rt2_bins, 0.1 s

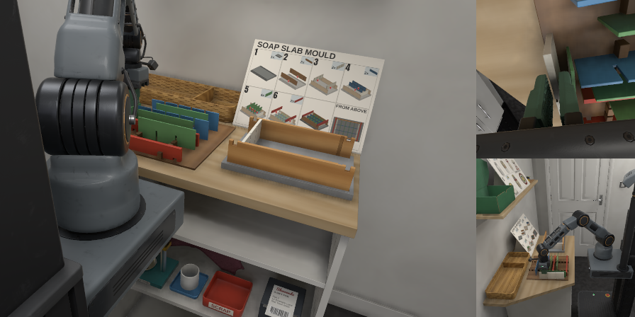R 519 252 75, 0 0 -100, 2 -100 0, 12. Base. Camera -315 -343 415, 86 24 -46, 32 -94 11

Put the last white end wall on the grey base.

0 128 128 126 128 128 128 223 128 128 128
